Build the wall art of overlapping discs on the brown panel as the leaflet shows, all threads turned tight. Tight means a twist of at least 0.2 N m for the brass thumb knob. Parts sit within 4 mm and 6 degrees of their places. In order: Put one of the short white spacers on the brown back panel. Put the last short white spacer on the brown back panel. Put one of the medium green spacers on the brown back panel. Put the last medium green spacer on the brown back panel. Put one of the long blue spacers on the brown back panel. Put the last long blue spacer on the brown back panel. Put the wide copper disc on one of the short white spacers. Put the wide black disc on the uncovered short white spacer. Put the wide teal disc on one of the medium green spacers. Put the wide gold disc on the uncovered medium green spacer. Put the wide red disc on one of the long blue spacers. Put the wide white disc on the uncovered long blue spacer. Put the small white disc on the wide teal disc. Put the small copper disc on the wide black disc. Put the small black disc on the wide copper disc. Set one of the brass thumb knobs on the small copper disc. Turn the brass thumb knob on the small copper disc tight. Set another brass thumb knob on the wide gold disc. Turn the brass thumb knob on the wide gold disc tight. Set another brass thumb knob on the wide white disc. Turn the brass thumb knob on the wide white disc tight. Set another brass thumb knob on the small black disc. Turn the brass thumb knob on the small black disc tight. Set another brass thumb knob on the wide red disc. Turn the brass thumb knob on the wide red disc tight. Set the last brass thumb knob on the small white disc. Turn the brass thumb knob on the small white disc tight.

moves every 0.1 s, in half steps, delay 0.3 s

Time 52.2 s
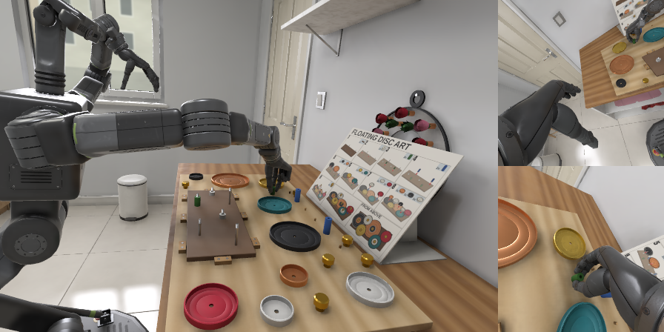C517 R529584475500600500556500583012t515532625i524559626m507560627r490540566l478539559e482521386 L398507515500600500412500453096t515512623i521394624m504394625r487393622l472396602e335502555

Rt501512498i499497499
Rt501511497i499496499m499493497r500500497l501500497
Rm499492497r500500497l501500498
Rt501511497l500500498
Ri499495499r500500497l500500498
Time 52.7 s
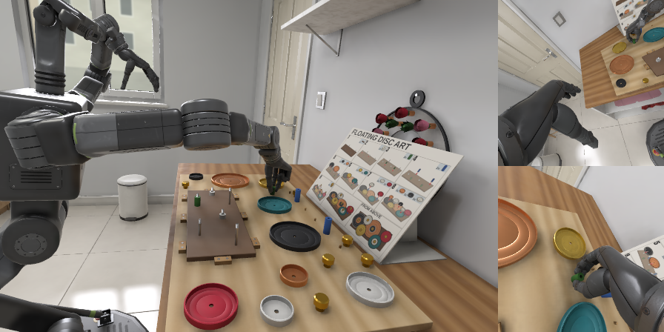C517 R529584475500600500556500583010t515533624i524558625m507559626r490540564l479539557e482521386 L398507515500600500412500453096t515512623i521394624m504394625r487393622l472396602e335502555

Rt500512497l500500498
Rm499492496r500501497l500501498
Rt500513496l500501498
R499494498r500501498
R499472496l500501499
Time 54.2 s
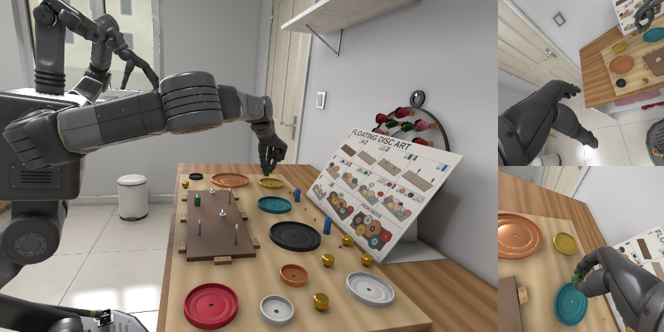C517 R520563460500600500556499583010t515534625i523558625m507558626r490542556l478541551e478509367 L398507515500600500412500453096t515512623i521394624m504394625r487393622l472396602e335502555

R440502403
R441498405
R441500405499498503500
R441498405
R441500405
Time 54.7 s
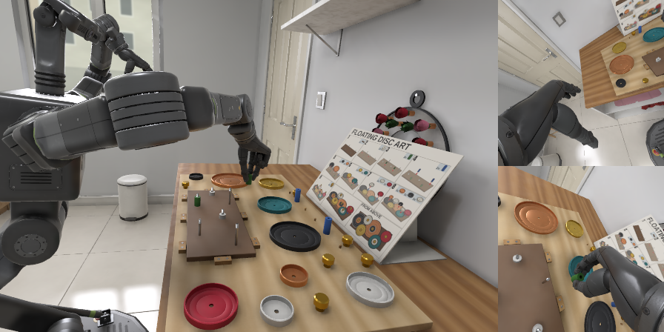C517 R505563436500600500555500583010t515534625i523558625m507558626r490543556l478541551e468512341 L398507515500600500412500453096t515512623i521394624m504394625r487393622l472396602e335502555

R441500405500498500500
R441502405
R444504408
R450510416
R463520439
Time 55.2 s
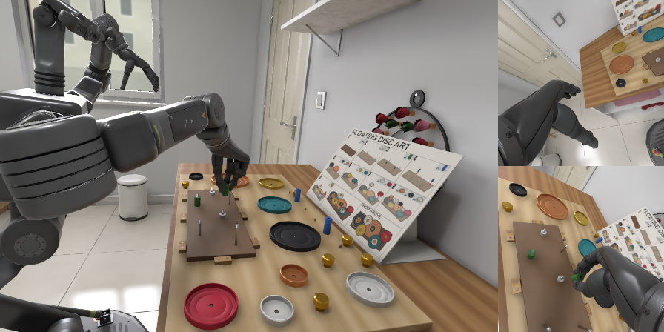C517 R490563412500600501554499584010t515534625i523558625m507558626r490543556l478541551e451526318 L398507514500600500412500453096t515512623i521394624m504394625r487393622l472396602e335502555

R479526467
R493522488
R500514496
hold
hold
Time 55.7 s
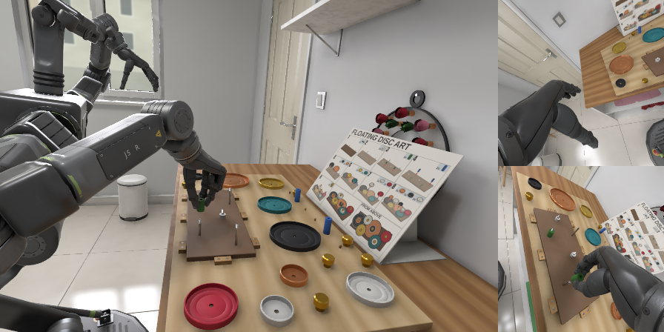C517 R479566394500600501554499584010t515534625i523558625m507558626r490543556l478541551e432542307 L397507514500600500412500453096t515512623i521394624m504394625r487393622l472396602e335502555

R501498502498500501500t500514495m499490495
hold
hold
R500504504499500498500e501508502
R500508506499500496500
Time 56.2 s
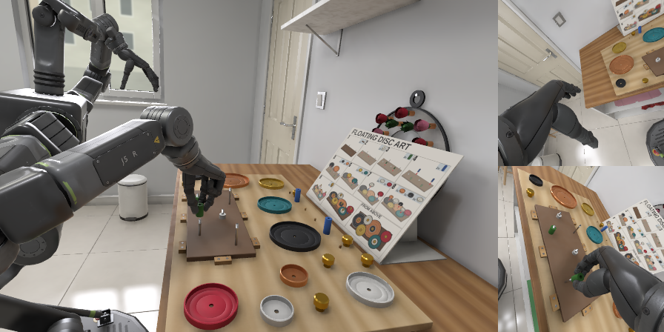C517 R478568393500600500554500584010t515534625i523557625m507558626r490543556l478541551e432542307 L397507514500600500412500453096t515512623i521394624m504394625r487393622l472396602e335502555

R500506504
R501504502
hold
hold
hold
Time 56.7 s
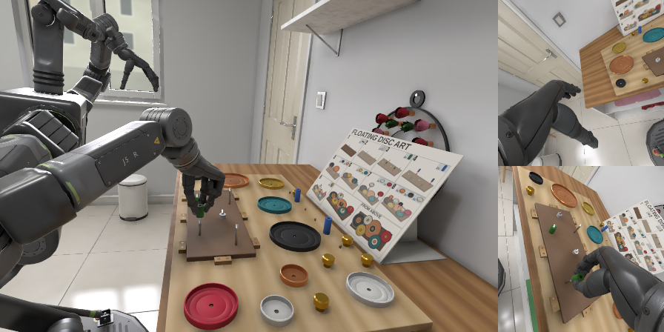C517 R478569394501600499554500584009t515534624i523557625m506558625r490543556l478541551e432543307 L397507514500600500412500453096t515512623i521394624m504394625r487393622l472396602e335502555

hold
hold
R501500504
hold
R503500503
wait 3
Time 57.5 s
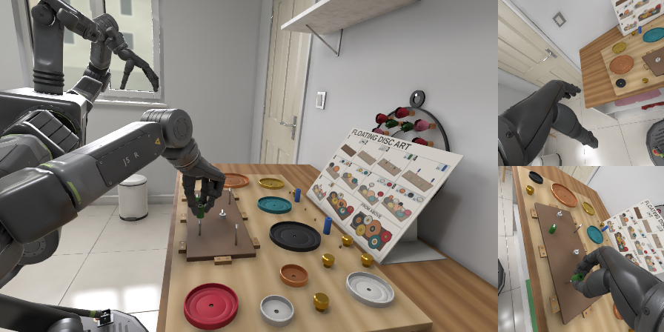C517 R479570394502600499554500584009t515534624i523557625m506558625r490543556l478541551e432543307 L397507514500600500412500453096t515512623i521394624m504394625r487393622l472396602e335502555

R498500501
R497500499
R499502498
R500506500
R500510500
R500512500
R501512502
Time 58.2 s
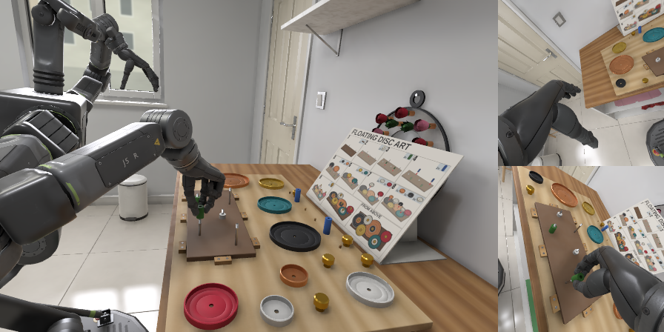C517 R479570394502600499554500584009t515534624i523557625m506558625r490543556l478541551e432543307 L397507514500600500412500453096t515512623i521394624m504394625r487393622l472396602e335502555

R501510502
R501510502
R501512502
R501512502
R501510502
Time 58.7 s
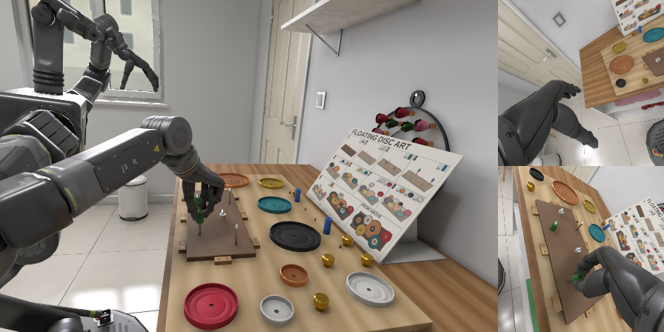C517 R479573394501600499554500584009t515534624i523557625m506558625r490543556l478541551e431543307 L397507514500600500412500453096t515512623i521394624m504394625r487393622l472396602e335502555

R500510500t499514496i500496499
R500512500
R501512502
R501510502
R501510502t501511497i499498499m500491496
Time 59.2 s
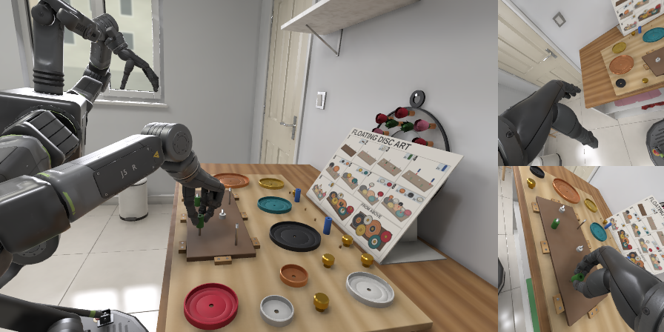C517 R479576394502600499554500584009t515533624i524557625m506558625r490543556l478541551e430544307 L397507514500600500412500453096t515512623i521394624m504394625r487393622l472396602e335502555

R501512502t502510497i499499499m500492496
R501512502
R501510502
R501510502m499492497
hold
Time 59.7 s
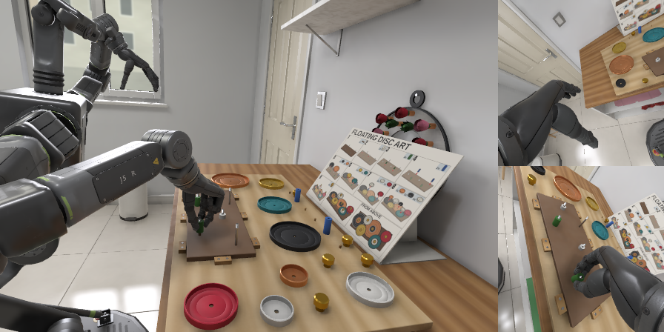C517 R479579394502600499554500584009t513533625i524557625m507558625r490543556l478541551e429544306 L397507514500600500412500453096t515512623i521394624m504394625r487393622l472396602e335502555

hold
hold
Rt501505499i500499500m500496498
Rt499500500i501500500m501500500
Rt500499500i500501500m500501500
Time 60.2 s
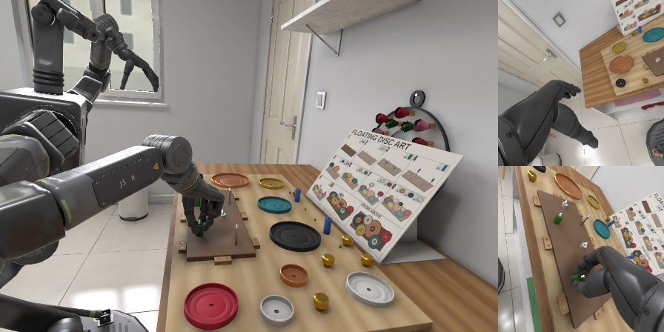C517 R479581394501600499554500584009t514533625i524557625m506558626r490543556l478541551e429544306 L397507514500600500412500453096t515512623i521394624m504394625r487393622l472396602e335502555

Rt500499500i500502500m500502500
Rt500498500i499503500m499502500
Rt500498500i500503500m500503500
Rt501493499i500508500m500508499r500500503l500499503
Rt501495499r500499504
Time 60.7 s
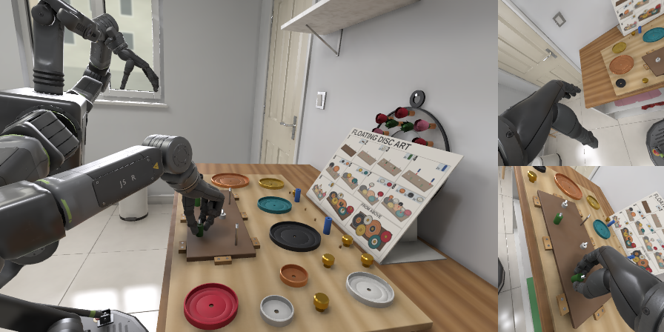C517 R479581394501600499554500584014t514531625i524559625m506560626r490543556l478541551e429544306 L397507514500600500412500453096t515512623i521394624m504394625r487393622l472396602e335502555

Rt501497500m500505500r500498507l501498506
Rl500499504
R500498500r500500504l500500502
R500494500r500500502l500500502
R501478502r500500502
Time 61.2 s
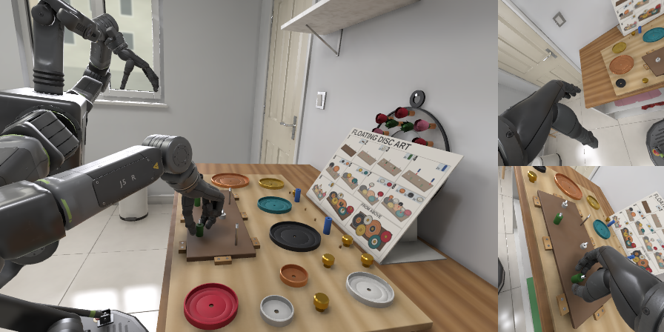C517 R479581394502600499554500584027t514525624i524567625m506568625r490541561l478540555e429544306 L397507514500600500412500453096t515512623i521394624m504394625r487393622l472396602e335502555

R501454502
R510436511500502500500r500500502l501500502
R527430526500508500500
R548444548500514500500
R567468567501520502500r500499500
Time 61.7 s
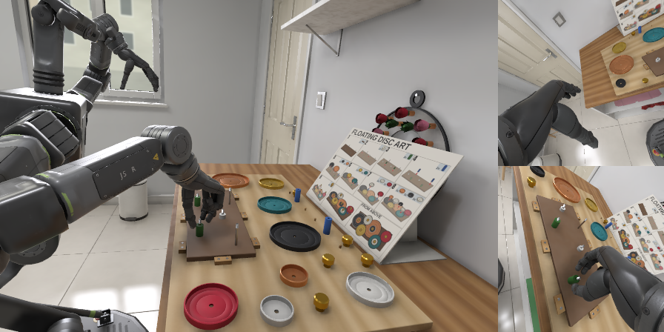C517 R479575394502600499554500584027t515525625i524567625m506568626r490541565l478539558e430543306 L397507514500600500412500453096t515512623i521394624m504394625r487393622l472396602e335502555

R579490580501522502500
R581498581500524500500e586424571
R579500580500526500500e577426576
R581498579501528497500
R581500581502528499500
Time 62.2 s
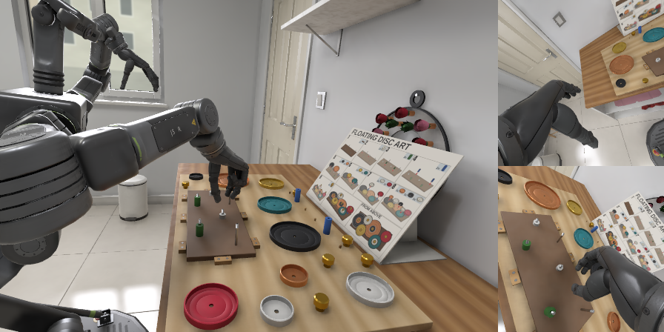C517 R493566409500600499566500575027t515526625i524567625m506568626r490540566l479539560e448529316 L398507514500600500412500453096t515512623i521394624m504394625r487393622l472396602e335502555

R581498579502528499500
R581500579502528499500
R581500579501528497500e548466606
R581500579499528498500
R580498577499526498500
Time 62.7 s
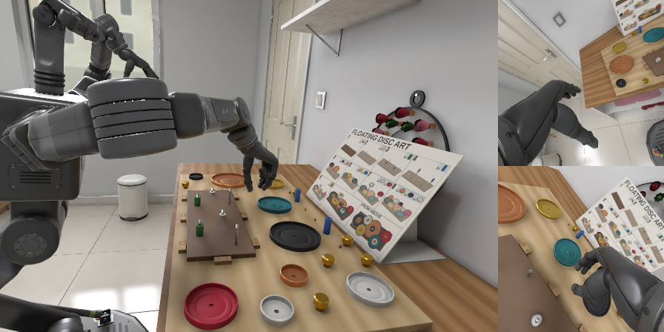C517 R514566429499600499582501557027t515526625i524567625m506568626r490540566l479539560e467513338 L398507514500600500412500453096t515512623i521394624m504394625r487393622l472396602e335502555

R580500577502524499500
R580498577502522499500
R579502575501516497500e519510619
R576508572501510497500
R559518555
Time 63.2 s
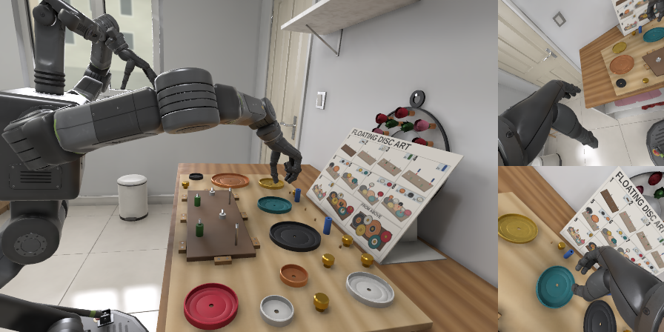C517 R534566450499600500593501538027t515526625i524567625m506568626r490540566l479539560e477509366 L398507515500600500412500453096t515512623i521394624m504394625r487393622l472396602e335502555

R534534528
R513534506
R504522494
R500508496
hold
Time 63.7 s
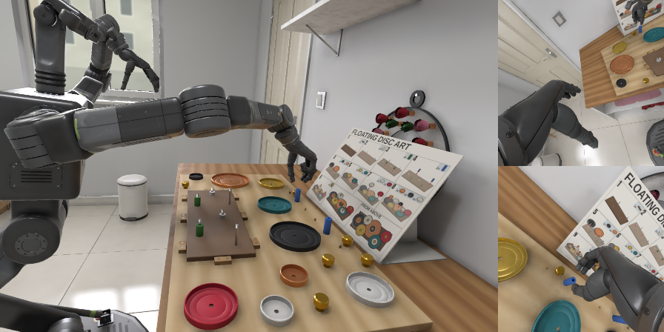C517 R549571464499600500595501532027t515526625i524567625m506568626r490540566l479539560e480514390 L398508515500600500412500453096t515512623i521394624m504394625r487393622l472396602e335502555

hold
hold
hold
hold
hold
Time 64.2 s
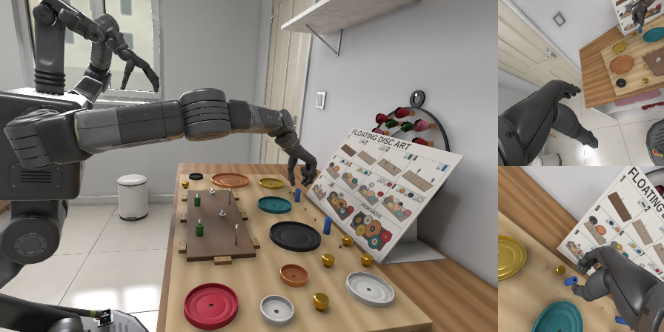C517 R549573464500600500595500532027t515526625i524567625m506568626r490540566l479539560e481516391 L398507515500600500412500453096t515512623i521394624m504394625r487393622l472396602e335502555

R499496496
R498496494
R496496495
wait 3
R501514497i500501501m500501500
R501528497
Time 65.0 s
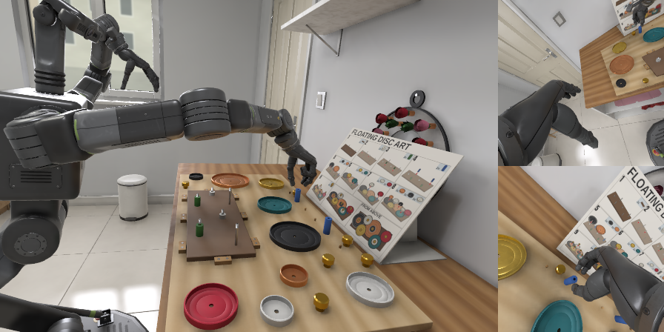C517 R548573463500600500595500532027t515526625i524567625m506568626r490540566l479539560e481516390 L398507515500600500412500453096t515512623i521394624m504394625r487393622l472396602e335502555

R499534498i500501500
R499528498
R499518498
R499508498
hold
hold
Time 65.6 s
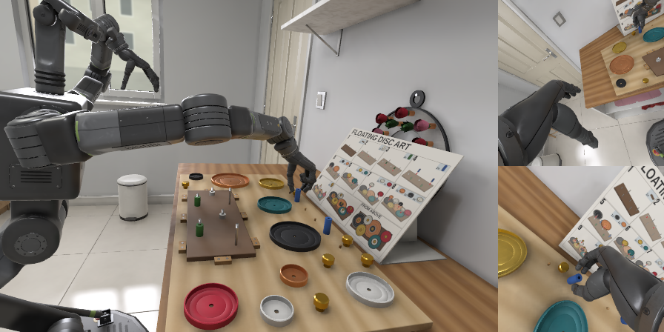C517 R549579463500600500595500532028t515526625i524568625m506569626r490540566l479539560e481519390 L398507515500600500412500453096t515512623i521394624m504394625r487393622l472396602e335502555

hold
Rt500507500i500495500m500494500
hold
Ri500495500m500494500
Rt500506500i500495500m500494500
Rt500505500i500495500m500494500
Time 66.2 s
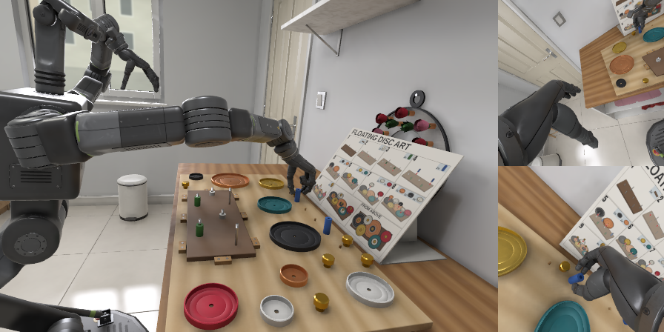C517 R549580463500600500595500532023t515529625i524566625m506566626r490540566l479539560e481520390 L398507515500600500412500453096t515512623i521394624m504394625r487393622l472396602e335502555

Rt500506500i500495500m500494500
Rt500503499i500499500m500498499
Rt501508497i499498499m500497498l500500499
Rt501513495i499496498m500495497r500500497l500500497
Rt501515495i499494498m500493497
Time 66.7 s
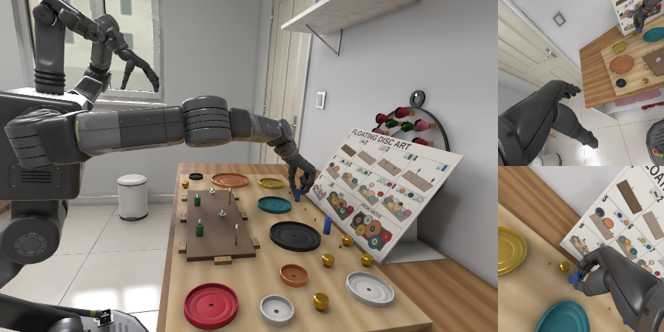C517 R549580463500600500595500532011t515533626i524560626m506559627r490540566l479539560e481520390 L398507515500600500412500453096t515512623i521394624m504394625r487393622l472396602e335502555

Ri499493498m500493497r500500497
Rr500500497l501501498
Rl501501498
Rt500509498i499496499m500495498r500500497l501501498
Rr500500497l500500498
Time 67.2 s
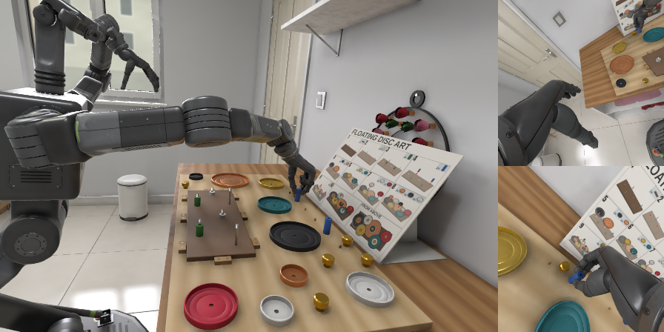C517 R549580463500600500595500532009t515536624i524560625m506559626r490540563l479539557e481520390 L398507515500600500412500453096t515512623i521394624m504394625r487393622l472396602e335502555

Rt500509497l500500498
Rr500501497l500500498
R499494496
R497472497i499495498l500501498e498484501
R495444498e493466498
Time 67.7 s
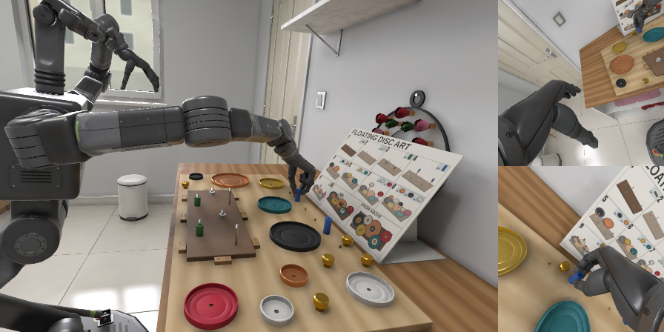C517 R549580463500600500595500532009t515536625i524560626m506559626r490540559l479540553e481520390 L398507515500600500412500453096t515512623i521394624m504394625r487393622l472396602e335502555

R487416494r499501499
R472402489
R449408478500502500500
R427428470i499496499r500502499
R409458461t500511497i499495499m500494498e482456430
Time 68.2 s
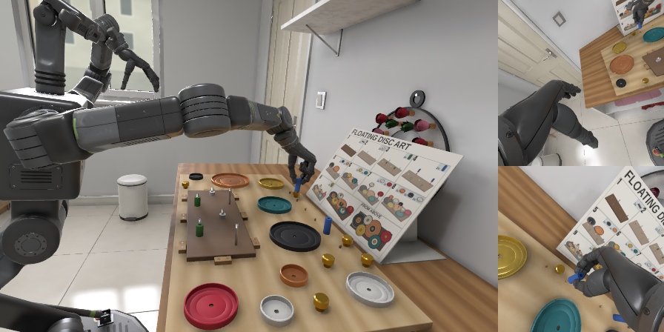C517 R547568463500600500595500532009t515535624i524560625m506559626r490541557l478541551e480514389 L398507515500600500412500453096t515512623i521394624m504394625r487393622l472396602e335502555

R399480458t500512496m500494497e482466428
R394496456t500513496i498494498m499493497e481474430
R392498457499502503500e481482439
R392500457e480486441
R392502457e480488446
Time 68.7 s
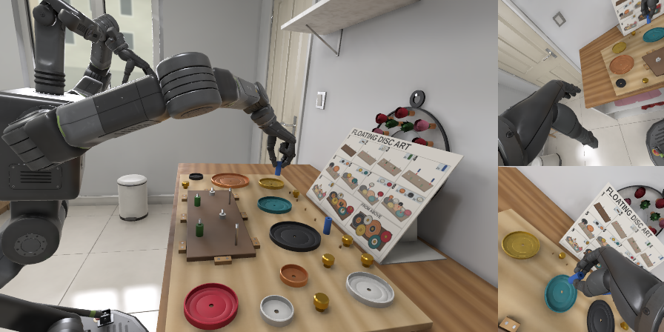C517 R527556455501600501595499531009t515536624i524560626m507559626r490543556l478541551e476502373 L398507515500600500412500453096t515512623i521394624m504394625r487393622l472396602e335502555

R397504459e480490452
R403510462e483492459
R430520473
R460526485
R483526494
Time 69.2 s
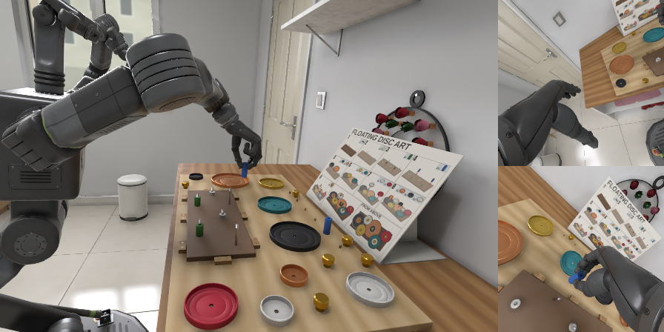C517 R500556444500600500595499530009t515536624i523560625m505559626r490543556l478541551e471499358 L398507515500600500412500453096t515512623i521394624m504394625r487393622l472396602e335502555

R495514498t499508498i500495499m501495498
hold
Rt499509497
R499500498i499496499
hold
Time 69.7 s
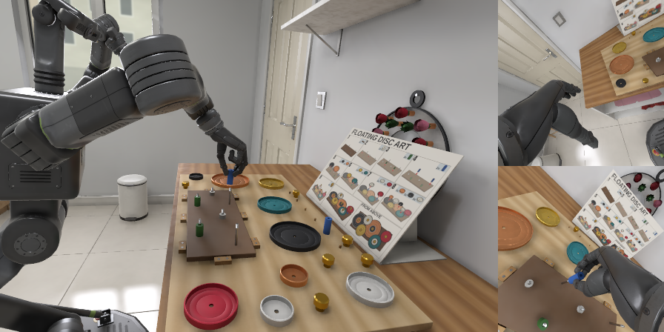C517 R492561441500600500595500530009t515535625i524560625m506559626r490543556l478541551e470499355 L398507515500600500412500453096t515512623i521394624m504394625r487393622l472396602e335502555

hold
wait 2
R500500500
hold
hold
R500498500
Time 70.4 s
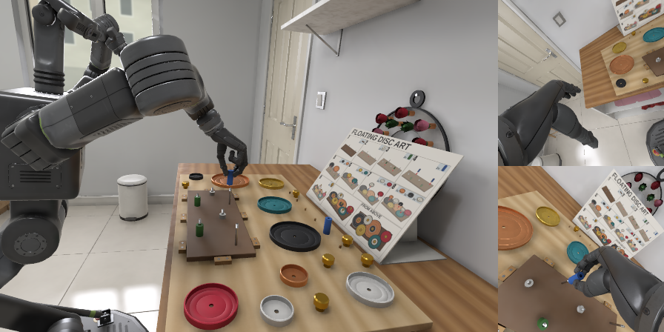C517 R492561441499600500595501530009t515535625i524560626m507559626r490543556l478541551e470500355 L398507515500600500412500453096t515512623i521394624m504394625r487393622l472396602e335501555

hold
hold
R499502496504500494500
R498506494509500490500
hold
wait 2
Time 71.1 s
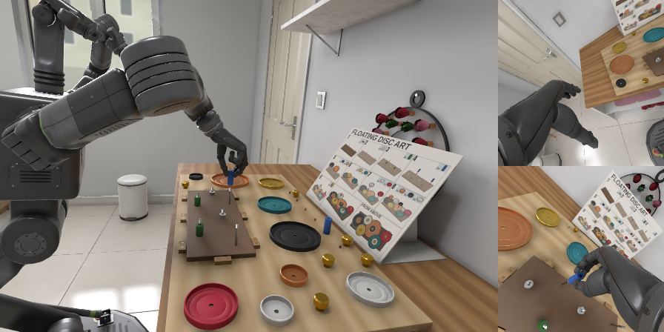C517 R492562441502600502595498530009t515535625i524560626m507559626r490543556l478541551e471500355 L398507515500600500412500453096t515512623i521394624m504394625r487393622l472396602e335501555

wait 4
R499500498
R500502500
R500506500
R500508500
R499510498
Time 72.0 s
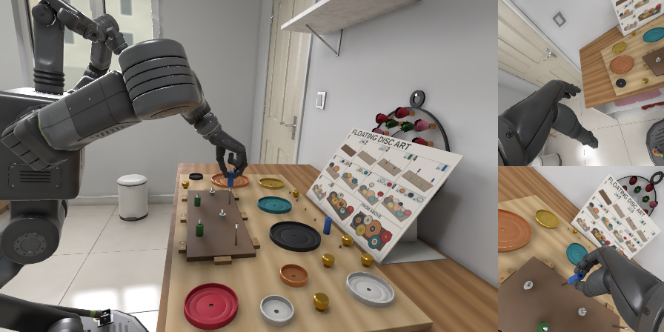C517 R492563441504600504595495530009t515535625i524560626m507559626r490543556l478541551e470501353 L398507515500600500412500453096t515512623i521394624m504394625r487393622l472396602e335501555

R499512498
R499512498
R499510498
R499510498
R500510500
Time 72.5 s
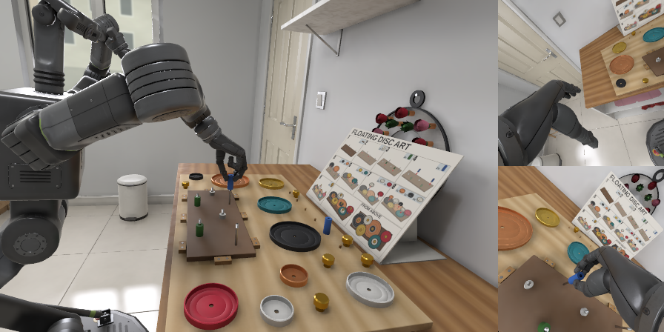C517 R492565441504600504595495530009t515535625i524560626m507559626r490543556l478541551e471502353 L398507515500600500412500453096t515512623i521394624m504394625r487393622l472396602e335501555

R500512500
R500510500t500509498i499496498m499495498
R499510498
R499510498
R499512498e501500502
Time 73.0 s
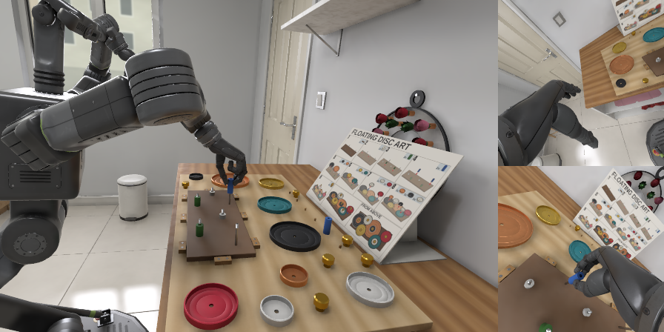C517 R493568441504600504595495530009t515535625i524560626m507559626r490543556l478541551e472504354 L398507515500600500412500453096t515512623i521394624m504394625r487393622l472396602e335501555

R499510498
R500510500
R500510500
R500512500
R499510498
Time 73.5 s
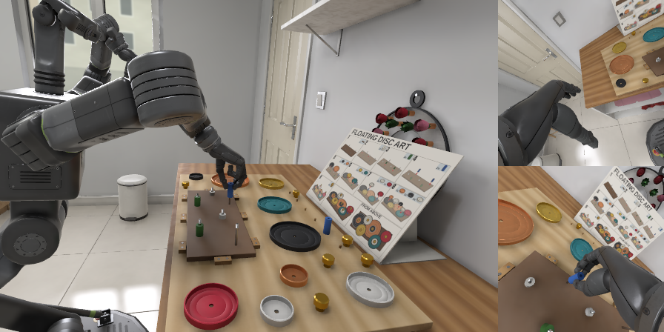C517 R493571441504600504595495530009t515535625i524560625m506559626r490543556l478541551e472504354 L398507515500600500412500453096t515512623i521394624m504394625r487393622l472396602e335502555

R497510499
R499512498
R500512500
R500510500
R500510500
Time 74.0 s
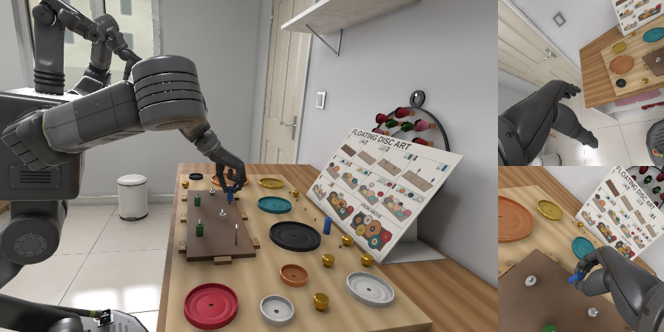C517 R492574441504600504595495530009t515535625i524560625m506559626r490543556l478541551e473506355 L398507515500600500412500453096t515512623i521394624m504394625r487393622l472396602e335502555

R499508498
R499504498
hold
hold
Rt500507498i499497499m500497499
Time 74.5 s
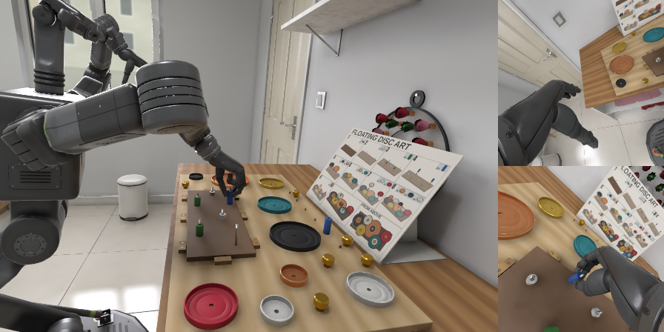C517 R492577441504600504595495530009t515535625i524560625m506559626r490543556l478541551e474507356 L398507515500600500412500453096t515512623i521394624m504394625r487393622l472396602e335502555

Rt500503499i500499499m500499499
R500498500t500499500i500501500m500501500
Rt500499500i500501500m500501500
Rt500498500i500502500m500502500
Rt500498500i500502500m500502500
Rt500494500i500505500m500505500r500500501l500500501
Rt500491500i500508501m500508500r500498504l500500503
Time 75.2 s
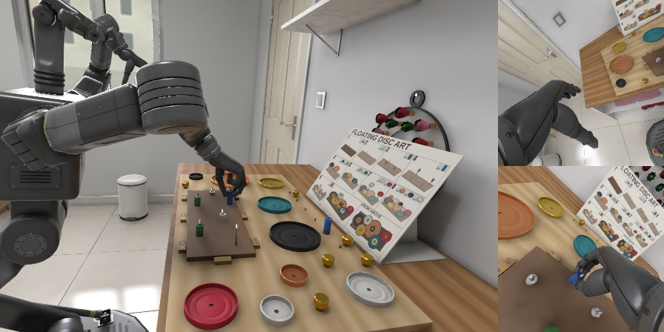C517 R492577441504600504595495530012t515534625i524561625m506560626r490543556l478541551e474508356 L398507515500600500412500453096t515512623i521394624m504394625r487393622l472396602e335502555

Rt500493499i500506500r500499503l500499503
Ri500502500r500498506l501498505
Rm500501500r500499505l500499503
Rr500500504l500500503
Rr500500502l500500502
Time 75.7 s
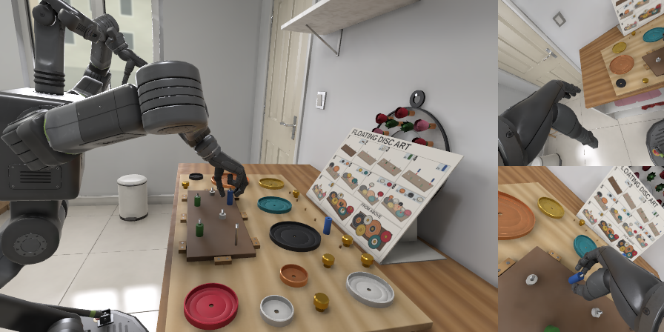C517 R492577441504600504595495530028t515525625i524569626m506568626r490541559l478541553e474508356 L398507515500600500412500453096t515512623i521394624m504394625r487393622l472396602e335502555

R499494498r500500502
R499488498
R499470498t500501500r500500502l501500501
R505452496e486476492
R529440487
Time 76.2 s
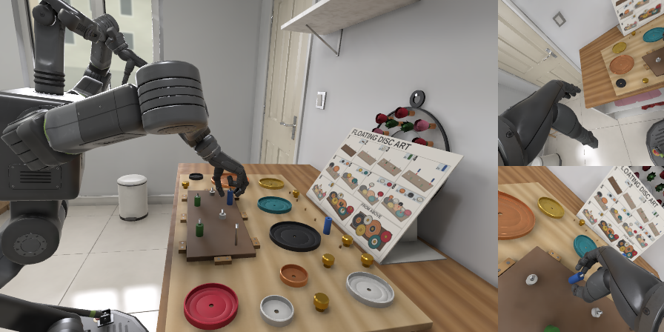C517 R492577441504600504595495530029t515524624i524568625m506569626r490541564l478540558e474507355 L398507515500600500412500453096t515512623i521394624m504394625r487393622l472396602e335502555

R556442477l500499501
R579458464498502501500
R594478459
R599492457499502503500e494512479
R599498457499502503500
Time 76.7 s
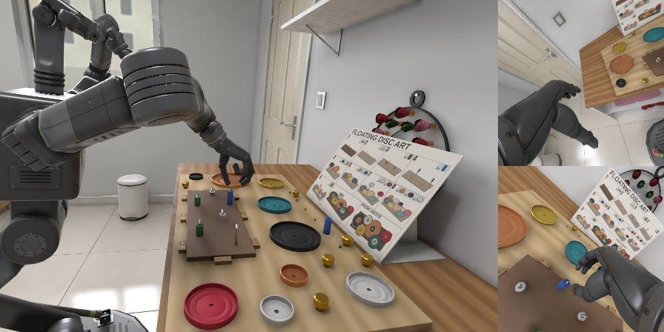C517 R498566439504600504595495530029t515525624i524568625m506569626r490541566l479540559e471504351 L398507515500600500412500453096t515512623i521394624m504394625r487393622l472396602e335502555

R597498457498502501500
R597500457498502501500
R597498457498502501500
R597498457498502501500
R597500457498502501500e512506521
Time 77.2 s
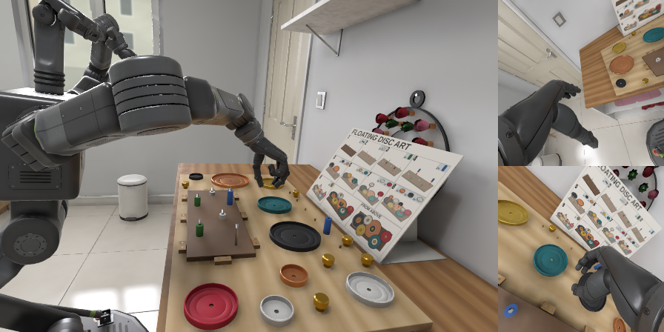C517 R523563428501600502596498529029t515525624i524568625m506569626r490541566l479539560e470507346 L398507515500600500412500453096t515512623i521394624m504394625r487393622l472396602e335502555

R597502457498502501500
R590514462
R581528466
R555536475
R527538486
